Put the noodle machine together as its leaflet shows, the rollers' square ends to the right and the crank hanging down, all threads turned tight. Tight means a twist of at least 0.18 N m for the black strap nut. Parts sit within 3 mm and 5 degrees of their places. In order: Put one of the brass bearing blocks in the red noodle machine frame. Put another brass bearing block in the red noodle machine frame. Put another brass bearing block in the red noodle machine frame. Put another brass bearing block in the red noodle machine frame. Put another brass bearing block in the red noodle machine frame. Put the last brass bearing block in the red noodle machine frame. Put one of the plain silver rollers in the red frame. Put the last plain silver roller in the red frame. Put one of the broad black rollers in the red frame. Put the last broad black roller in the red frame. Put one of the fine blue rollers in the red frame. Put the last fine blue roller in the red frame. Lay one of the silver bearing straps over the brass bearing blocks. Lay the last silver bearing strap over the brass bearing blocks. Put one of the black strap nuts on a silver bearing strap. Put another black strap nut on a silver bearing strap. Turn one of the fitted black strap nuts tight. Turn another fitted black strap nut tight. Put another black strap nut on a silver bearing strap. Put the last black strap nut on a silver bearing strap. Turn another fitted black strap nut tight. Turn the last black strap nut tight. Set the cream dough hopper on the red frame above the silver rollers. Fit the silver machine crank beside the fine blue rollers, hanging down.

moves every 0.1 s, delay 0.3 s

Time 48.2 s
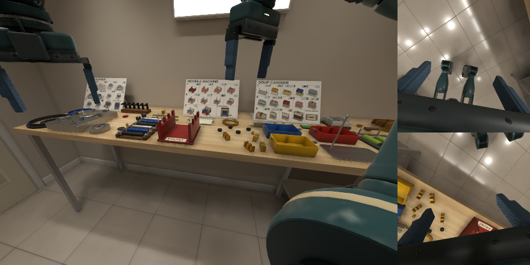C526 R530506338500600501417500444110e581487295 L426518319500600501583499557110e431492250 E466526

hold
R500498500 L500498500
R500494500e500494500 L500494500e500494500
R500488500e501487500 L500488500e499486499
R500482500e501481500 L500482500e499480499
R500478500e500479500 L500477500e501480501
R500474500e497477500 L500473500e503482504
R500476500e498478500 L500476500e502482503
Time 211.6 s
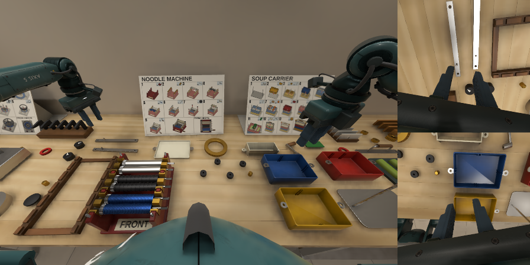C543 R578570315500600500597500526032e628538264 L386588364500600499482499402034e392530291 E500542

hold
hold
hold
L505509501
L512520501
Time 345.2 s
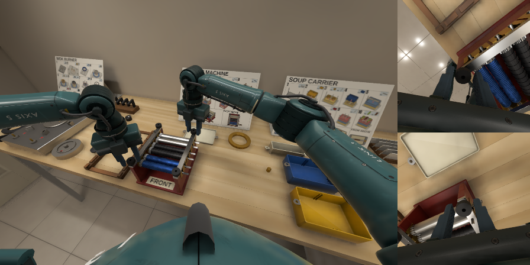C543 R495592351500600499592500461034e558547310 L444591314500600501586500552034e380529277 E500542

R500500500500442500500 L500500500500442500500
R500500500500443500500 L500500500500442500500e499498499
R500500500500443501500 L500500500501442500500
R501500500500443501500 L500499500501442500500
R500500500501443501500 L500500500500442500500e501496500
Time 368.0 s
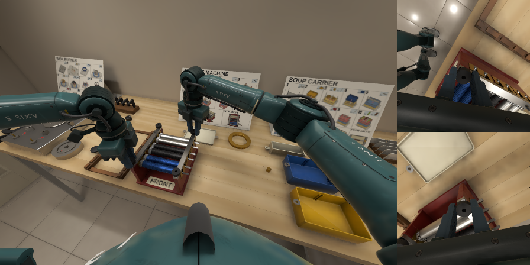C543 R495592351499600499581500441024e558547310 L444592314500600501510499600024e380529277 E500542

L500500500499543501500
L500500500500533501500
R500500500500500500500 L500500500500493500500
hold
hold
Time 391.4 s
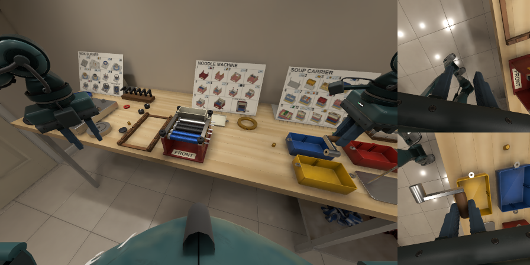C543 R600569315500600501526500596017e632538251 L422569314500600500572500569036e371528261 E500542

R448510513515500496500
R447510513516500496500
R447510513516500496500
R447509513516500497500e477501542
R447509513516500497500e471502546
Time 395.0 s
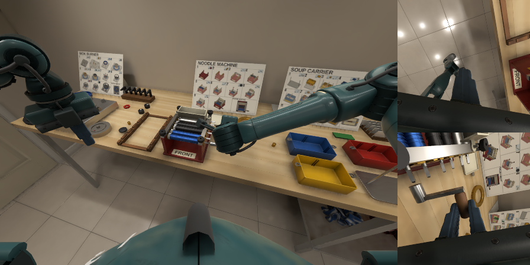C543 R528587348520559578516419557017e586526304 L422569314500600500572500569000e371528261 E500542

R495499501
R494500501
R494500501
R493499501
R492499501
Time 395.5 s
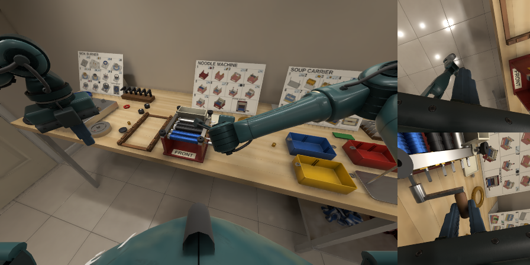C543 R525587349521559578516419557017e583526305 L422569314500600500572500569000e371528261 E500542

R502500500500500501500
hold
hold
hold
hold
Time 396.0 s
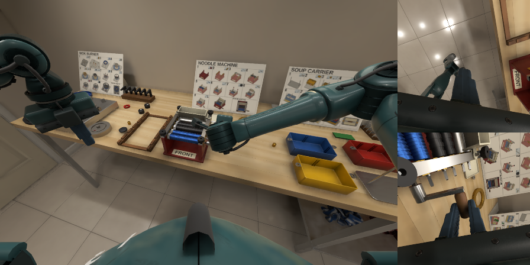C543 R525587349520559578516419557017e584526305 L422569314500600500572500569000e371528261 E500542

hold
R500499500
R499499500
R498500501497500501500
R498503504491500503500
R500505505487500505500
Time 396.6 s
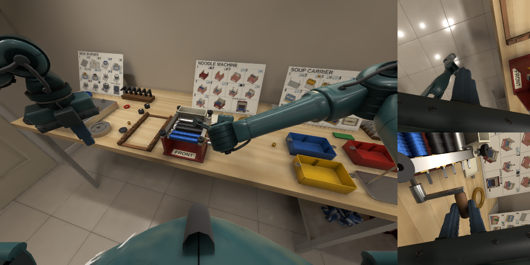C543 R525587349520559578516419557017e583526305 L422569314500600500572500569000e371528261 E500542

R500506505485500505500
R499506505485500505500
R498506504485500505500
R499506504485500505500
R499506504484500505500
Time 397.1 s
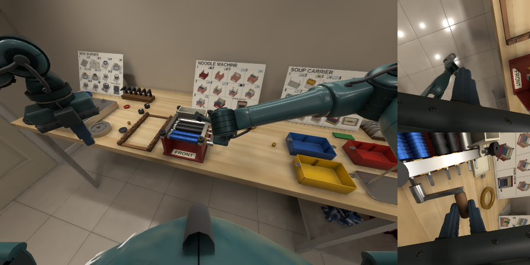C543 R525590351516575564520434572017e587527304 L422569314500600500572500569000e371528261 E500542

R498504502488500504500
R498502501494500502500
hold
R500499500500500501500
hold
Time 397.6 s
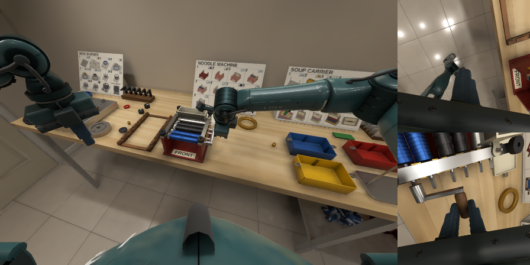C543 R524593353511590543524456586017e587529304 L422569314500600500572500569000e371528261 E500542

hold
R500499499
R500501500497500502500
R500503501492500503500
R500507501486500505500
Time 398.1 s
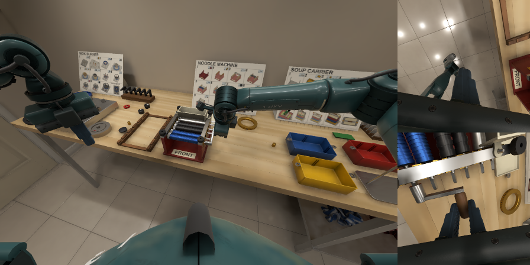C543 R524593353510590543524456587017e587529304 L422569314500600500572500569000e371528261 E500542

R500510501481500506500
R500511501478500507500
R499511500477499507500
R499511499477499507500
R499512498476500507500
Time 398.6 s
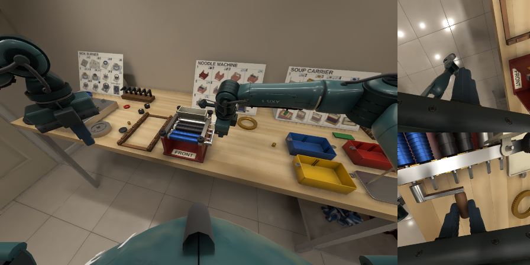C543 R524596354505597525526475593017e587532304 L422569314500600500572500569000e371528261 E500542

R499511497477500506500
R499510497480500506500
R499508497484500505500
R499505497488500503500
R499502498493500501500
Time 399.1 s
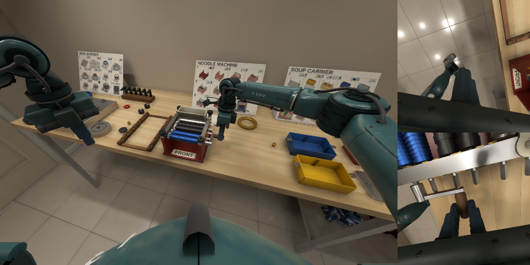C543 R524603353492598481525521594017e578541308 L422569314500600500572500569000e371528261 E500542

hold
hold
hold
hold
R498500501
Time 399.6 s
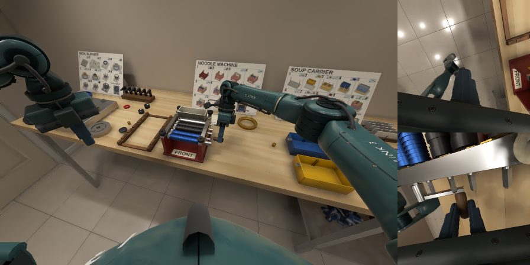C543 R524606352487592462524540589017e570546309 L422569314500600500572500569000e371528261 E500542

R496500501
R495499501
R494499501
R500499500500500500500
R500500499500501501500
hold
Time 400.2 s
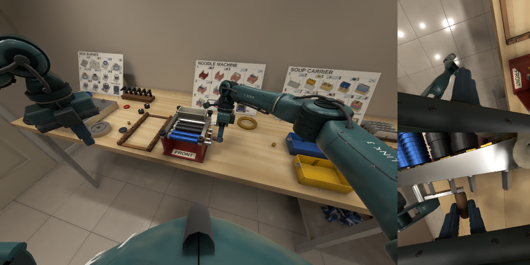C543 R523606352488592462523540589017e569546310 L422569314500600500572500569000e371528261 E500542

hold
hold
hold
R499499499500500500508 L506503508500497499500
R498498499 L514506517500494498500
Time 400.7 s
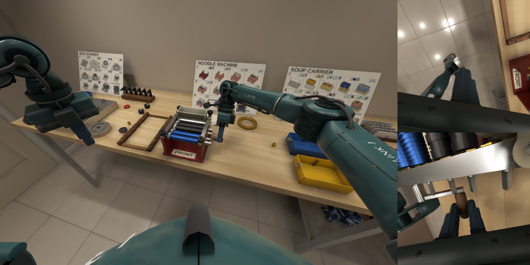C543 R523606352487592462524540589017e569546309 L422569314500600500572500569000e371528261 E500542

R498498499 L523509527499490498500
R498499498 L529512535498487497500
R497503497503500499508 L532513539499486497500
R495508495506500499500 L532514539499485497500
R494510493508500499500 L532513539499485496500e530497535
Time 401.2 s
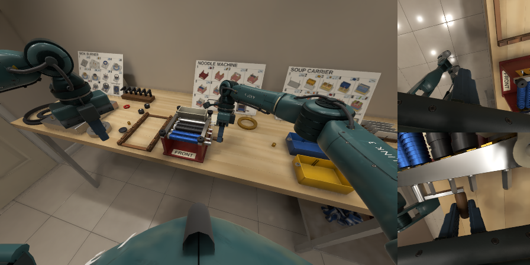C543 R523605352488592463524539589017e570546309 L431572325504600498562499578000e378526273 E500542

R493511491509500498500 L533513539499485496500
R493510490509500498508 L531512538499486497500
R493509490509500499500 L528513535498487497500
R494507490509500499500 L523513529499489497500
R494505490509500498500 L517516521500492498500
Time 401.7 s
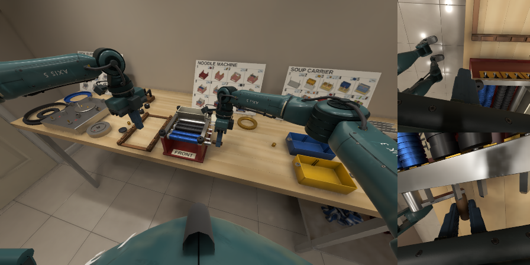C543 R522611349492597477526524594018e577546308 L449580346510599497538499592000e394526292 E500542

R494505489509500497500 L510523512500496499500
R494504489509500497500 L504529505500498500500
R495502489510500498500 L500529501
R496501489510500498500 L499525500
R497501490508500498500 L500519499
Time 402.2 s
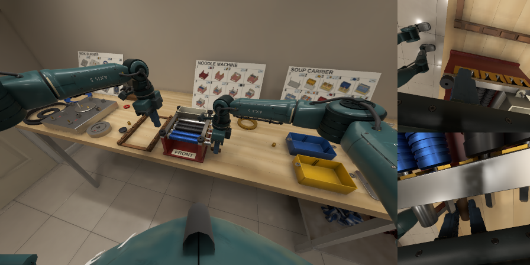C543 R519615345496600493527508596018e581545307 L457589357513599496527501596000e404530300 E500542

R497501492506500498500 L500514500
R498501496504500499500 L500508500
R499500499
hold
hold
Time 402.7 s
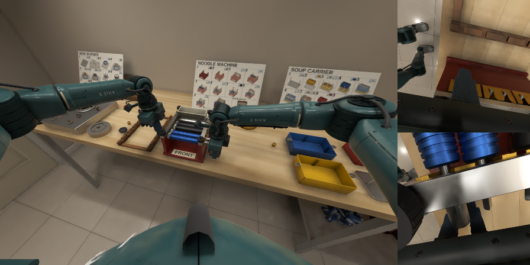C543 R517615340500600508527493596018e584542306 L457600357513599496526500597000e404536300 E500542

R500500500500499500509
L502500499
R500500500500500500500 L504500499
L504500499500500499500
L504499499
L504500499
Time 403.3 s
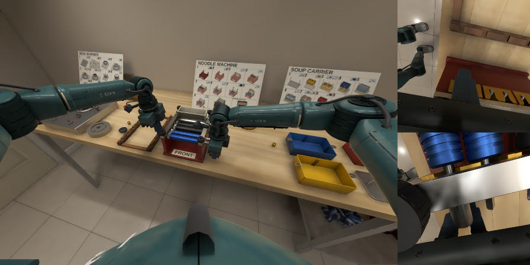C543 R517615340500600508526492596018e584542306 L458600357513599496526500597000e405536301 E500542

L505500499
L505500499
L506499498
hold
R500499500500500500500 L500500500500500500500
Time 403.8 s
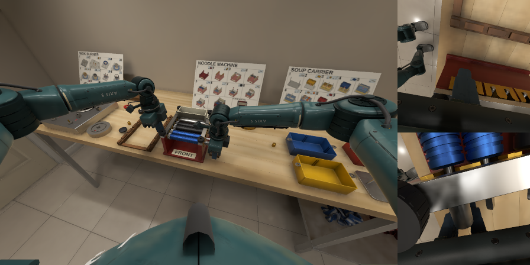C543 R518616340500600508527492596018e584542306 L459600356513599496526500597000e405536301 E500542

hold
hold
hold
hold
hold
